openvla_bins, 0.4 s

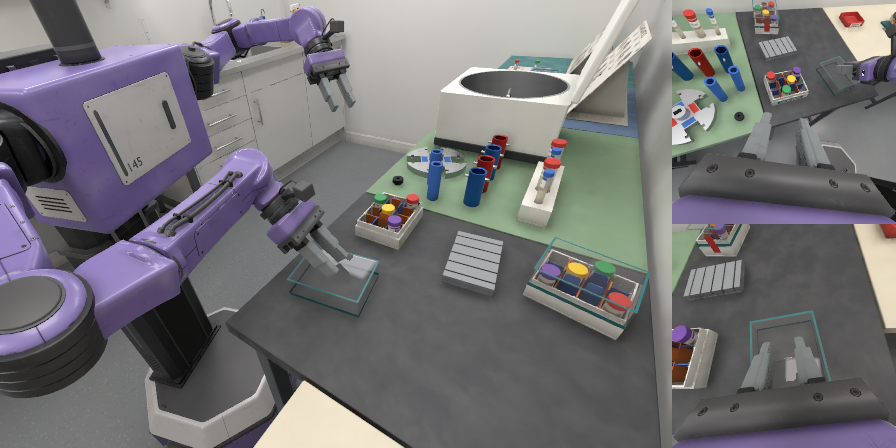R -4 68 593, 68 71 17, -42 57 -70, 31. L 15 -290 784, 40 91 -7, -87 35 -36, 36. Camera 482, -6 -79 -61

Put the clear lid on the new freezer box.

136 77 108 126 105 110 0 128 128 128 128 128 128 98
